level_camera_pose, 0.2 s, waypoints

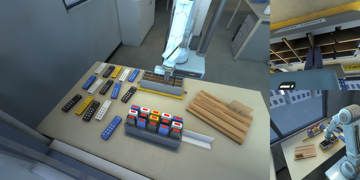R 170 545 551, 0 100 0, 94 0 -33, 2. Base. Camera 624, -4 75 66, 100 5 0
R542636388500600500594500467002 B500500500

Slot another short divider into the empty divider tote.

R543638388500600500594500467000
